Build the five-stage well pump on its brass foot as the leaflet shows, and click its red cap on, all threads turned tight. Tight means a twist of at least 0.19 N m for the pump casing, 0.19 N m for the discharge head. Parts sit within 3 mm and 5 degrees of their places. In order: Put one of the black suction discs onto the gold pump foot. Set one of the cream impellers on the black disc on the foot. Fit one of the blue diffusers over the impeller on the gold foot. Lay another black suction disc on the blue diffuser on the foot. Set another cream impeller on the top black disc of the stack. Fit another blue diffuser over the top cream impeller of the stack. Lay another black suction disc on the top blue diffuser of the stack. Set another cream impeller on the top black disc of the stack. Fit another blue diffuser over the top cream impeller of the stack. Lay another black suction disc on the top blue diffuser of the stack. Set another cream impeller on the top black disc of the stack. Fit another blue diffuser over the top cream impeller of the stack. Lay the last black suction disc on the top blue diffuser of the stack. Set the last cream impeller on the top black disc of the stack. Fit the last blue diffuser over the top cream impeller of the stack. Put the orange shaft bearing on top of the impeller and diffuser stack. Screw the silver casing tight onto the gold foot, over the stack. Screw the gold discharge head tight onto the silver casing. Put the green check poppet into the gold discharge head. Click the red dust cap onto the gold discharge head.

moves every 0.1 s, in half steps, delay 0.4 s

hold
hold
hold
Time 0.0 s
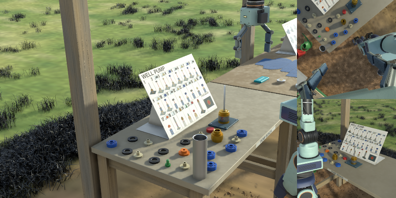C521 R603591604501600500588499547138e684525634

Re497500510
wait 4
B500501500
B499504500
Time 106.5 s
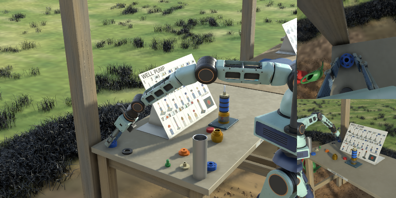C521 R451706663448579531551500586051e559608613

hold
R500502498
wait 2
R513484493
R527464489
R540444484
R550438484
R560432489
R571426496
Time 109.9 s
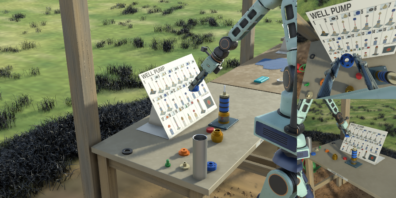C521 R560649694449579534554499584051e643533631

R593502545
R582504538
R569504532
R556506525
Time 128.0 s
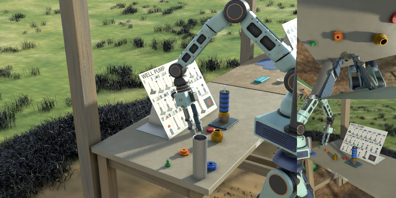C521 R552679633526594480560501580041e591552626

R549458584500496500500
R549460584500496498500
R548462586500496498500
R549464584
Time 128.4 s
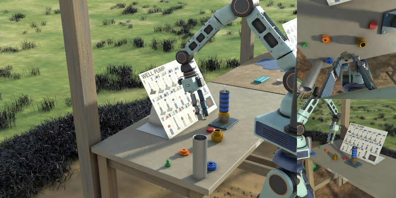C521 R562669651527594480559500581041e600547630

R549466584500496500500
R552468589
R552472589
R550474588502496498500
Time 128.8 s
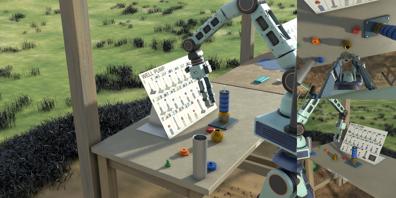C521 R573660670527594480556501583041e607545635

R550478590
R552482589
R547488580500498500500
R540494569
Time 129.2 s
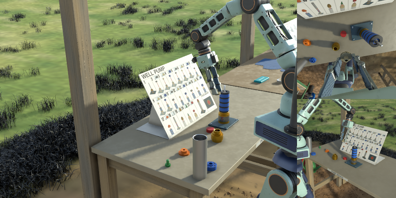C521 R585653689528594481555501583041e612546641

R534500558502498500500
R525502543
R515502524
hold
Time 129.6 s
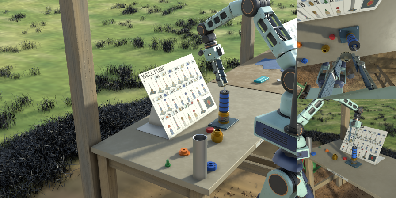C521 R596649707528594481553501585041e615551649

hold
R498500500
R498502502500498500500
R498510500500496500500
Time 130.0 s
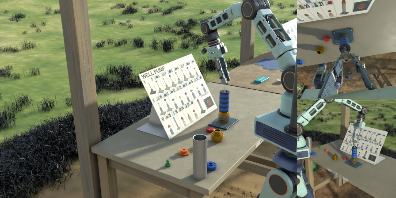C521 R600649715528594482553500585041e617554654

R498520500500492500500
R498524500
R500524500
R500526500
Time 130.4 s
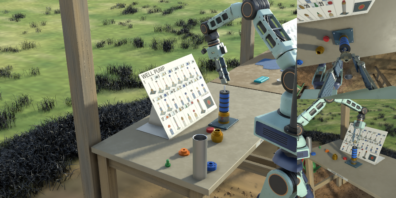C521 R600650715529594482552500585041e617554654

R500530500
R500530500
R500526500
R500520500
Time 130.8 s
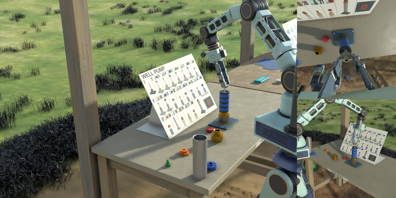C521 R600655715529594483549500587041e616556655

R500514500500502500500
R498506500500512500500
R498506500500522500516
R500506500500518500500
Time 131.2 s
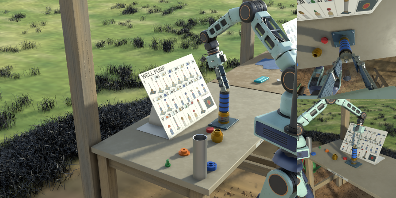C521 R600661715529594483549500587041e615558656

R500506500
hold
hold
hold
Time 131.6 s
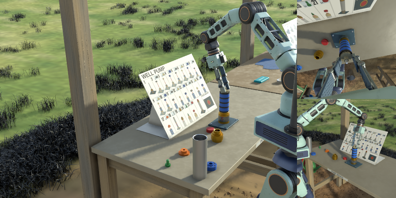C521 R600662715527594480558500582044e615559657

R516490480500498500500
R529478457500494502500
R528474431504486504500
R516480413503480506500
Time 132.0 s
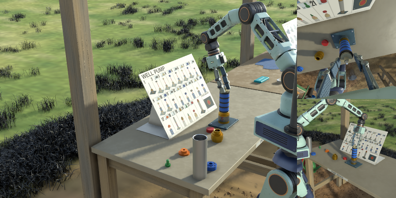C521 R600662715527594480559500581057e615560658

R499490403503474508500
R487498400505468511500
R479506401503466510500
R475510404503466510517
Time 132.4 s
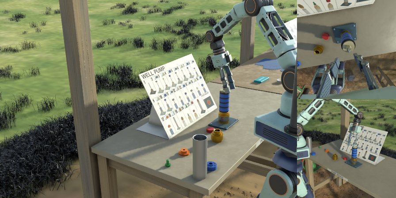C521 R605658704527595484553500585057e619550650

R470514410501466510500
R469516416501466512500
R467518418501466512500
R467518422499466512500
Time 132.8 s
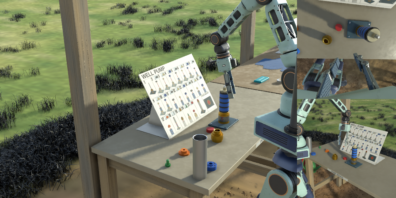C521 R602659682522597493530500595058e624537633

R465520423498464514500
R466522428498466514500
R466522426497466512500
R462524425497466512500
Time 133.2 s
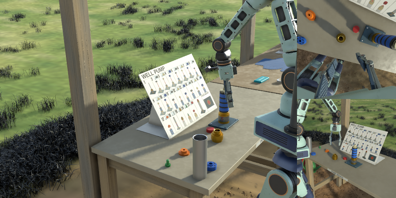C521 R595662664514599500505499600074e628531622

R462526427494466513500
R462528427494466513500
R462530427495466511500
R460532425493464511500
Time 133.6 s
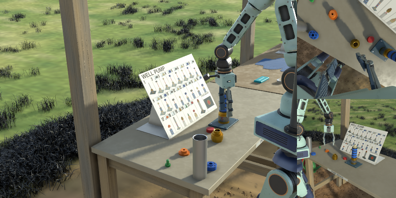C521 R587667648505600502478500598074e629529616

R459536423493464511500
R459540421493466511500
R457546419491466511500
R457550421491468511500
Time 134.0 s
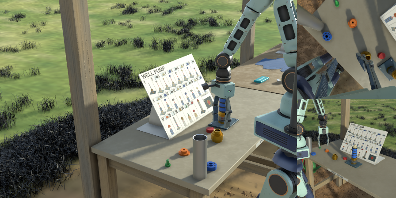C521 R578674632496600499453500588074e626530616

R462552427491472509500
R469552436493476507500
R477546453495482506500
R486538466496488504500
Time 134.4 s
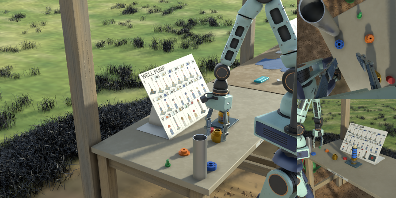C521 R569683614490599491432500573074e616534620

R494522483498494502500
hold
hold
hold
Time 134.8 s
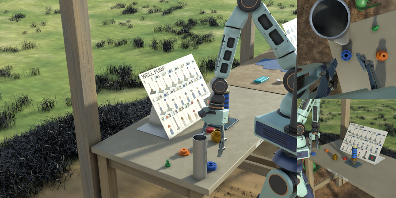C521 R563694602488598485421499561074e602543623

hold
R498524500
R498546498
R498548498
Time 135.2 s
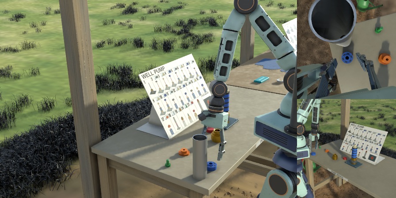C521 R562695600488598484420499559074e598545623

R500534498500500500467
R502522500
R500514500
R500508500
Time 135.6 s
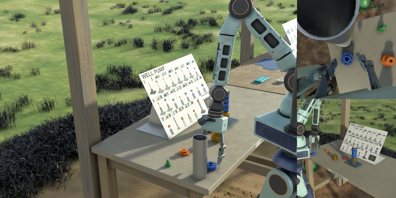C521 R562702600488598484419500559074e594549623

hold
hold
R503482510
R507460523500502500500
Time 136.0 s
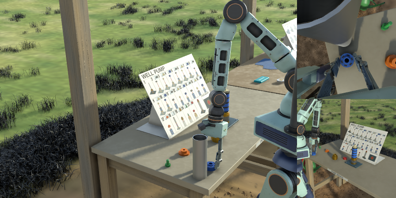C521 R562706600487598484420500559051e589553623

R514446536498508500500
R517440548498516500500
R519438563500522500500
R524438573500528500500
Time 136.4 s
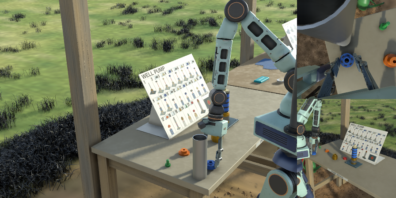C521 R562703602487598484420499560051e590552624

R525438579500532500500
R527440584500534500500
R527446584500534500500e574470486
R525448583500536498500e563474477
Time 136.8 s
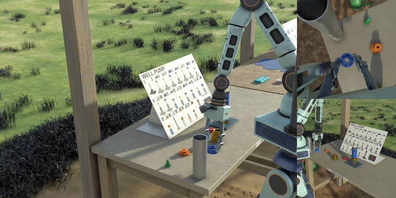C521 R566690613485598486428499570051e607542630

R525454579500536498500e551480476
R525456581500536500500e541482473
R525458581500536500500e531486475
R523460579500536500500
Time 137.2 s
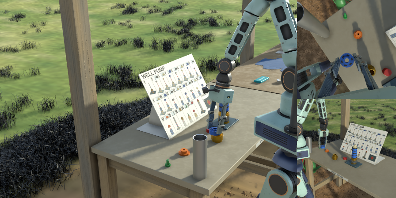C521 R573678632482598490449499586051e627534630

R525462579500536498500
R525462579500538498500
R525466581502536500500
R527466584502536500500
